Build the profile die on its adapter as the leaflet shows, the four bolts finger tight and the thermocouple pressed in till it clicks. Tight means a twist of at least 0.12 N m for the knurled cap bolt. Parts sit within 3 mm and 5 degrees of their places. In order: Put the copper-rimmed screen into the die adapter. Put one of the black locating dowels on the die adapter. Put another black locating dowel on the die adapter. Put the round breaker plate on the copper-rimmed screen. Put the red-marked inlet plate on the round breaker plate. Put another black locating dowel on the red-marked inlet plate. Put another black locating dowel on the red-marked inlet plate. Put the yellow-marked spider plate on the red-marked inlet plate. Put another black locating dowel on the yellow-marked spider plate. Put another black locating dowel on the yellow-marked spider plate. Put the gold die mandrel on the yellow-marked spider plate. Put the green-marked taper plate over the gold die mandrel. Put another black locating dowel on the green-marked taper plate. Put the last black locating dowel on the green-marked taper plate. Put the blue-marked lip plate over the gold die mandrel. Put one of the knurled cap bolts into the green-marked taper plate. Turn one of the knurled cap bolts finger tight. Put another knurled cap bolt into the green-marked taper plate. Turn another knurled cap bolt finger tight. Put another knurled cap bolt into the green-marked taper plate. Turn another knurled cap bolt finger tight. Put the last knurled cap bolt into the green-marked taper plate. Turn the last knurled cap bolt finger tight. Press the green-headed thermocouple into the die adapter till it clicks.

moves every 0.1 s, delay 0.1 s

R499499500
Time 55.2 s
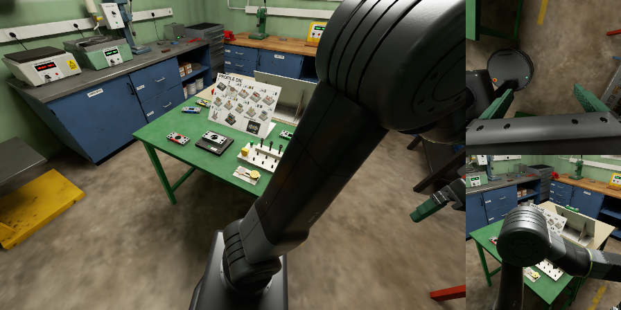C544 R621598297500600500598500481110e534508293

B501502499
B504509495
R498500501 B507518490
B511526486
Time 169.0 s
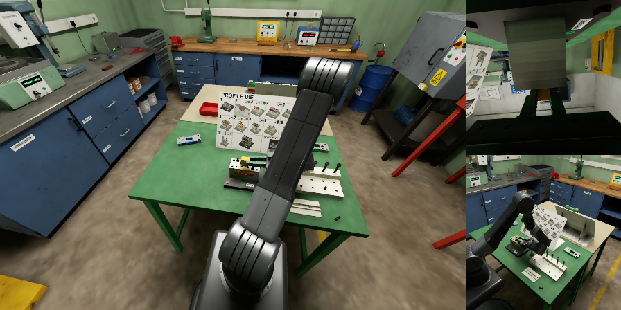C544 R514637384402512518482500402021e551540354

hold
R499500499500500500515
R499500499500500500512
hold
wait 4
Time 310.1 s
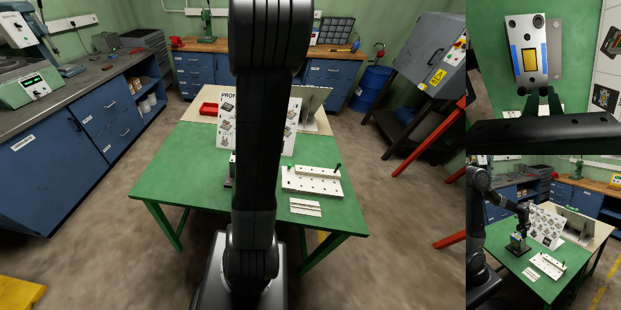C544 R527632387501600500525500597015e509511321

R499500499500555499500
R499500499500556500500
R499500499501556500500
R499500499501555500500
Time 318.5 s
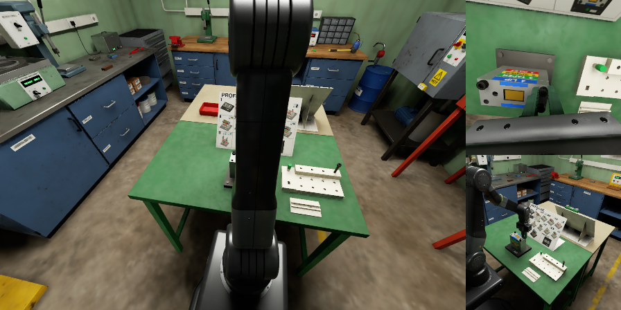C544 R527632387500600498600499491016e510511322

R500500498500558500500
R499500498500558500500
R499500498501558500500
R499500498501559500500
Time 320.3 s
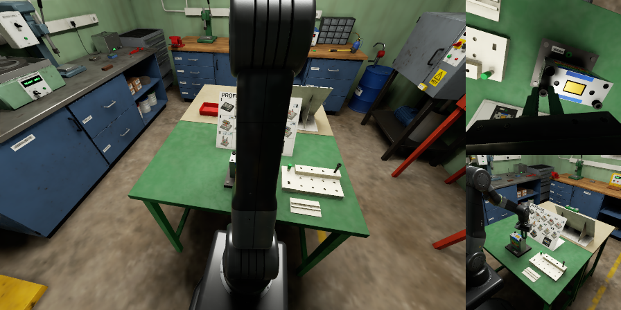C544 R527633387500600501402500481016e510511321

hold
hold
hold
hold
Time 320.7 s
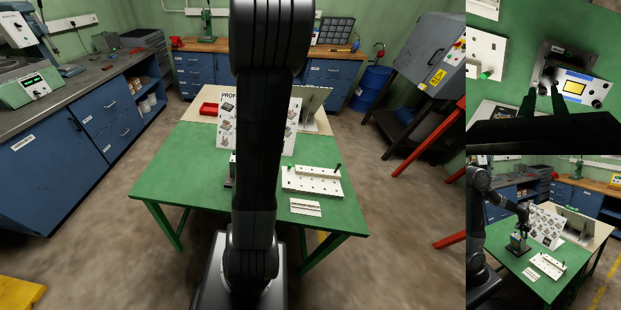C544 R527633387500600501402500481024e510511321

R501499499500495500500
R500499499500475500500
R500500499500454500500
R500500499500444500500
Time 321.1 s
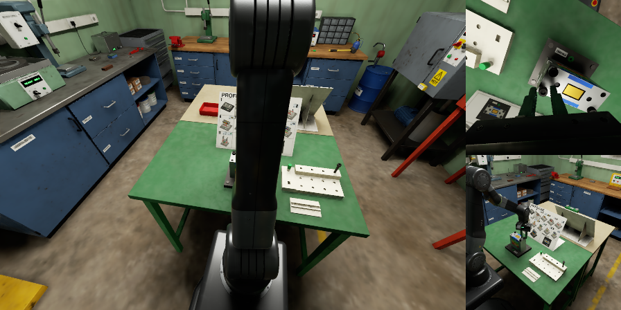C544 R527633387499600501410500456024e510511321

R500499499500442500500
R500499499500441500500
R500500499499441500500
R500500499499442500500
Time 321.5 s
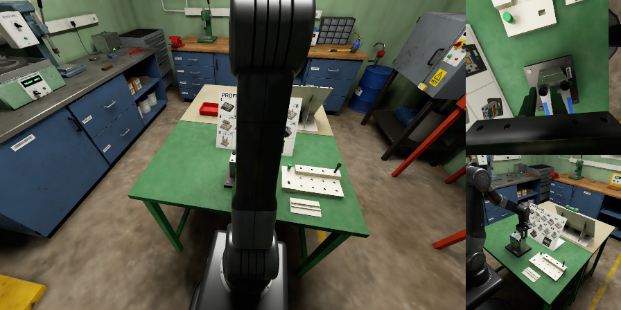C544 R527633387499600500477500403024e510511321

R500499499500442501500
R500499499500442501500
R500500499500442500500
R500500499500442500500
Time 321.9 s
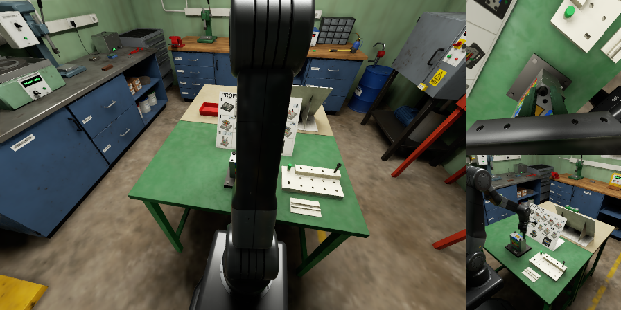C544 R527633387498600499552500414024e510511322

R500499499500442500500
R501499499500441500500
R500500499500441500500
R500500499500442500500
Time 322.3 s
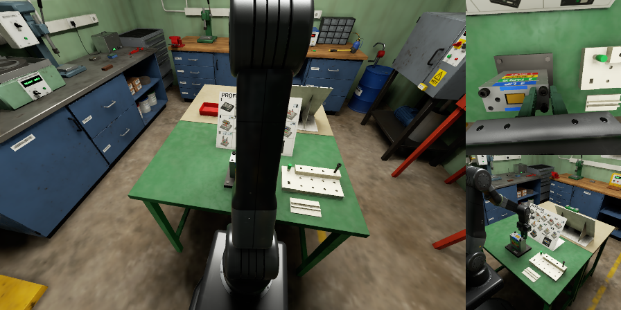C544 R527633386500600499600500498024e510511322

R500500500500442500500
R500499500500442500500
R500499499500442499500
R500499499500442499500
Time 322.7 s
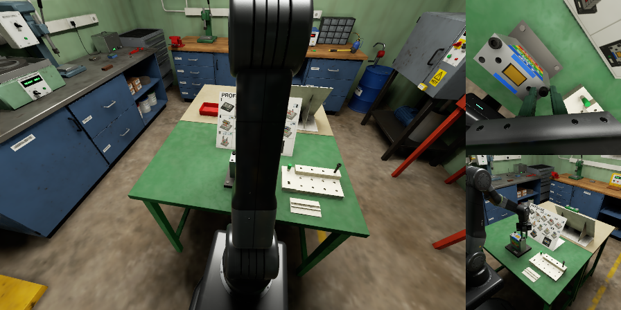C544 R527633387501600499565500576024e510511322

R500500499500442500500
R500500499500442500500
R500499499500441500500
R500499500500441500500
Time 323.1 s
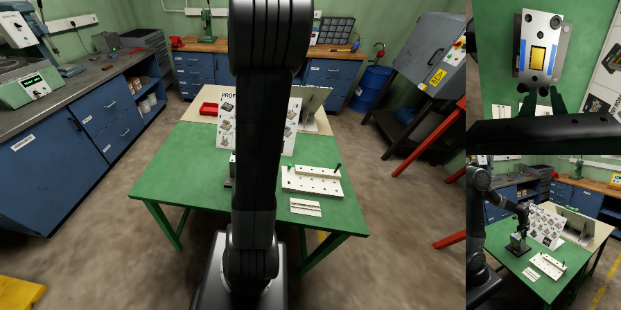C544 R527633387502600501483500598024e509511321

R500500500500442500500
R500500500500442500500
R500499499500446500500
R500499499500466500500
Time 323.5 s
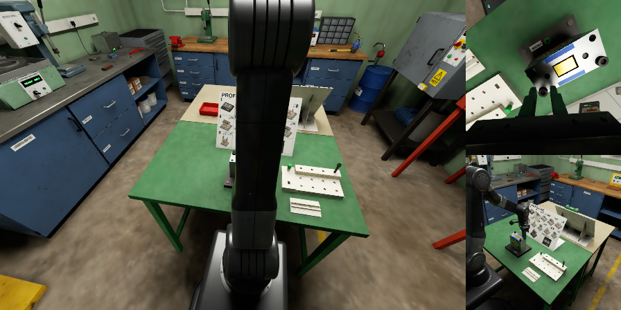C544 R527633387501600502413500549024e510511321

hold
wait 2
R500500499500500500489
hold
hold
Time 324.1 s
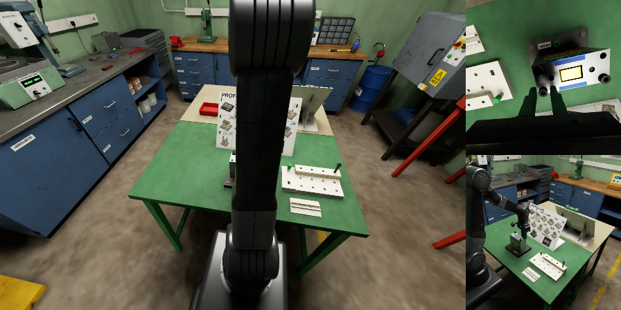C544 R527633387500600502405500531024e510511321

hold
hold
hold
R500499500500513500500
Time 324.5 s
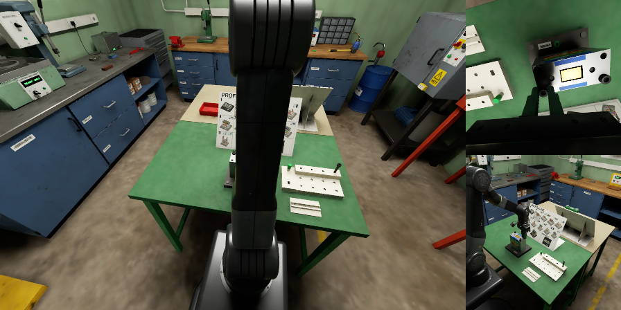C544 R527633387500600502405500531016e510511321

R500499500500537500500
R500499500500553500500
R500499499500558500500
R501499499501558500500
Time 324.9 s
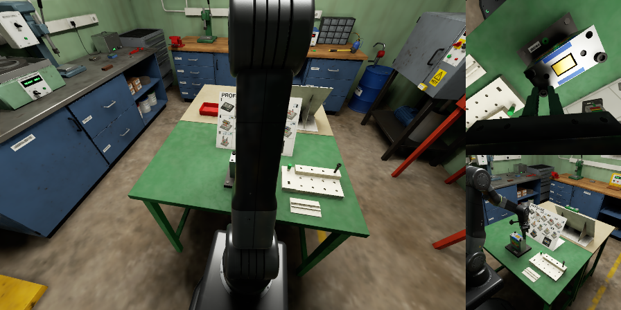C544 R527633387501600501430500571016e510511321

R501499499501558499500
R501499499500558499500
R500499499500558500500
R500499499500559500500
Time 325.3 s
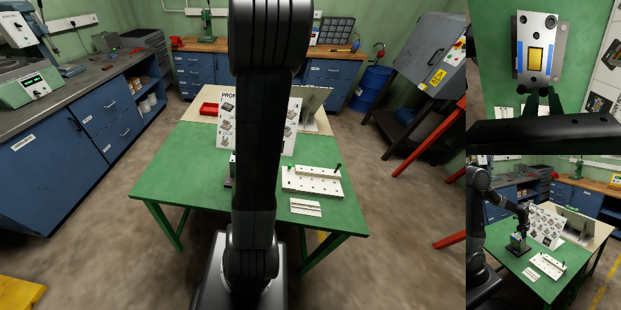C544 R527633387502600500510500599016e510511321

R500499498500559500500
R500499498500558500500
R500499498500558500500
R500499498500558500500
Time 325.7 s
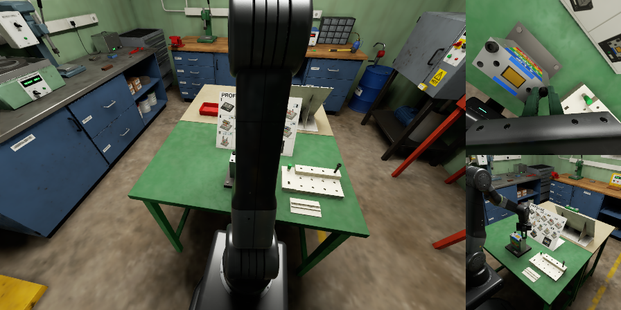C544 R527633387501600499584500554016e510511322

R500499498500558500500
R500499498500559500500
R500499498500559500500
R499499498500558500500
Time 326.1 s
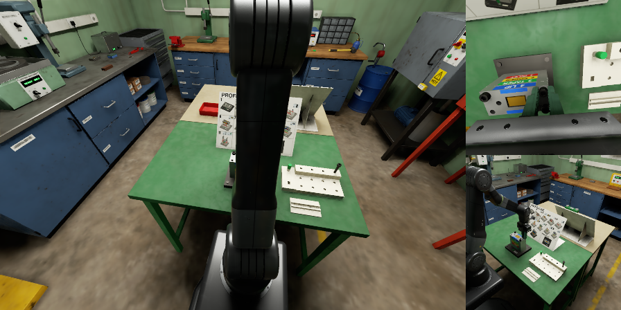C544 R527633387500600498595500469016e510511322

R499499498500558500500
R499499498500559500500
R499499498500559500500
R499499499500558500500
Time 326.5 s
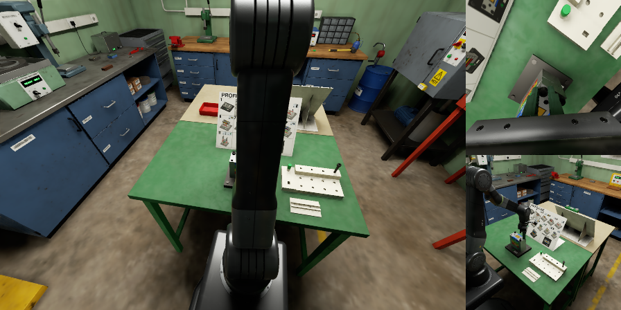C544 R527633387498600499536500407016e510511322

R499499499500558500500
R499499499500558500500
R499499499501558500500
R499499499501559500500
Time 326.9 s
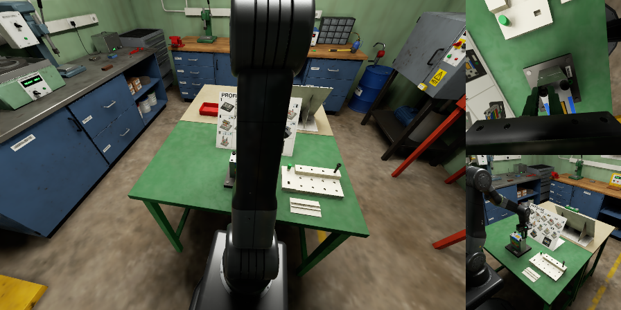C544 R527633387498600500460499408016e510511322

R499499499500559500500
R499499499500545500500
R499499499500521500500
hold
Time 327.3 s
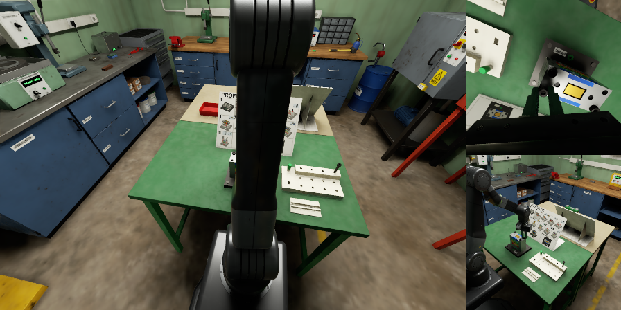C544 R527633387499600501403500476016e510511321

hold
R499499500500500500508
hold
hold
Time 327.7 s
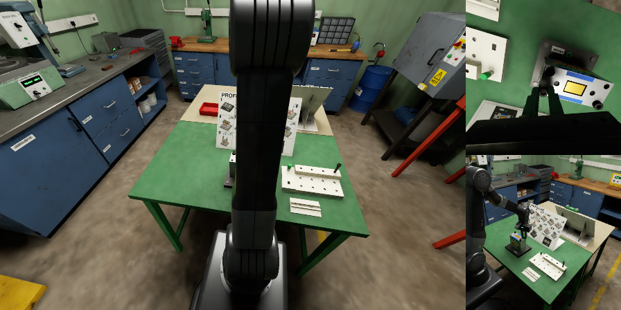C544 R527633387500600501402500481019e510511321

R500500499
R500500499500495500500
R500500499500475500500
R500499499500454500500
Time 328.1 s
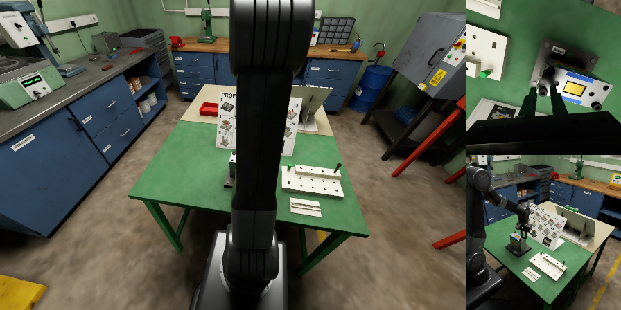C544 R527633387499600501404500473024e510511321

R500499499500444500500
R500499499500442501500
R500500499500441501500
R500500499500441500500
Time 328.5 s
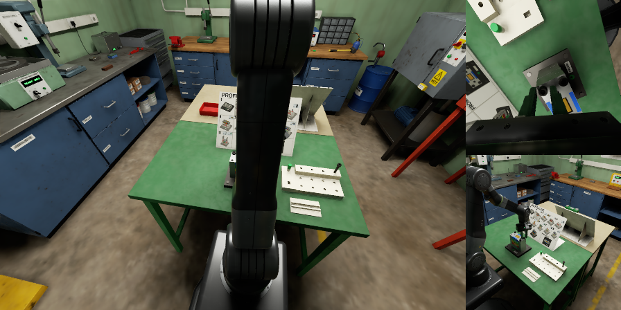C544 R527633387498600500456500410024e510511321

R500500499500442500500
R500499499500442500500
R501499499500442500500
R500499499500442500500
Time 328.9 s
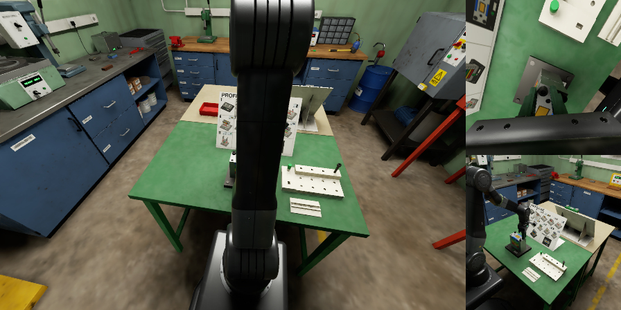C544 R527633387498600499542500409024e510511322

R500500499500442500500
R500500499500441500500
R500500499500441500500
R500499499500442500500
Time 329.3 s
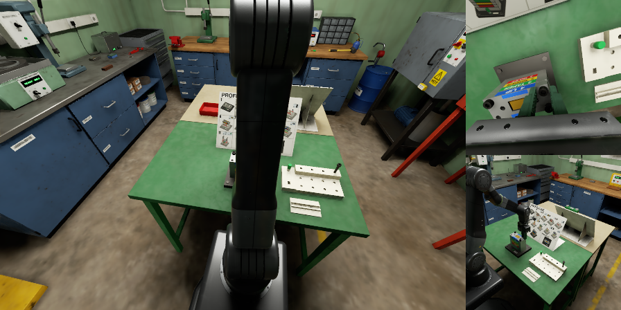C544 R527633387499600499597500476024e510511322

R501499499500442500500
R501500499500442499500
R500500500500442499500
R500499500499442500500
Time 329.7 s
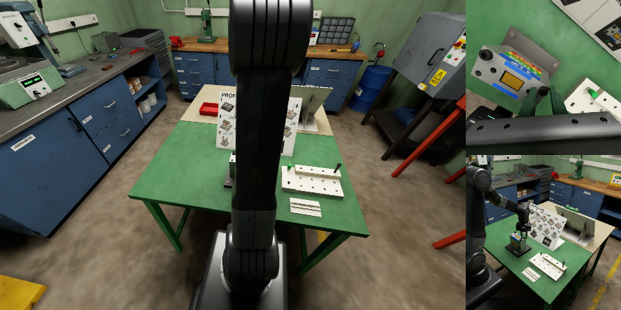C544 R527633387501600499580499560024e510511322

R500499499499442500500
R500500499500442500500
R500500499500441500500
R500499499500441500500
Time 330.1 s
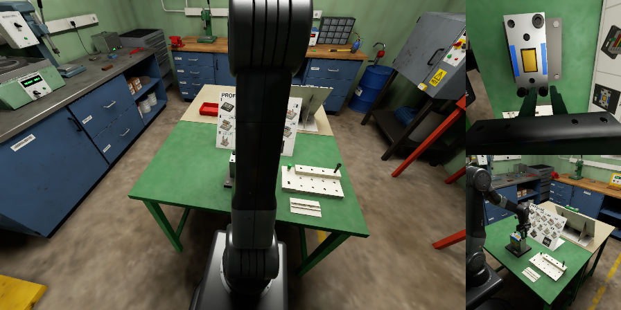C544 R527633387502600500505500600024e509511322

R500499500500442500500
R500499500500442500500
R500500499500442501500
R500500499500446501500
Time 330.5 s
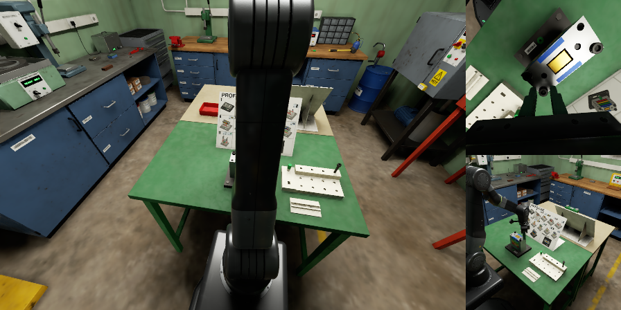C544 R527633387501600501425500566024e510511321

R500499500500466500500
hold
hold
R500500499
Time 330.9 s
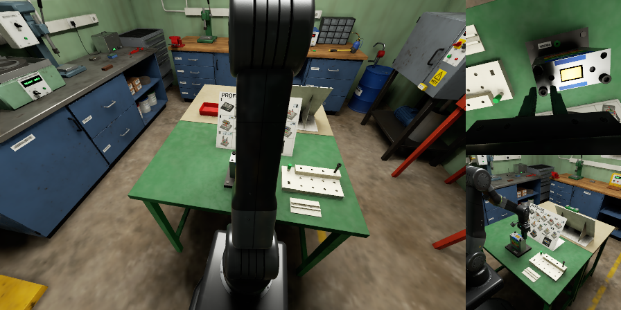C544 R527633387500600501405500531024e510511321

R500500499500500500489
hold
hold
hold
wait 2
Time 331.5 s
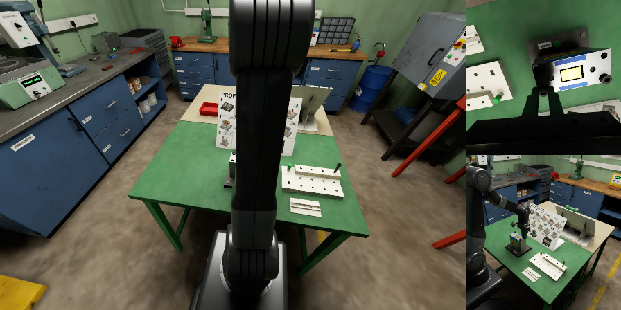C544 R527633387500600501405500531016e510511321

R500499499500504500500
R500499499500525500500
R500499499501547500500
R500499499501556500500
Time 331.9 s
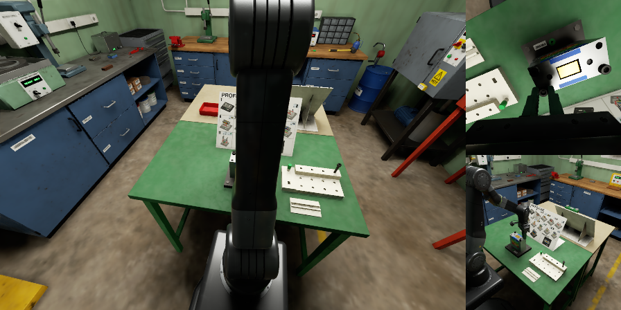C544 R527633387500600501411500546016e510511321

R500499499500558500500
R500499499500558500500
R500499499500558500500
R500499499500558500500
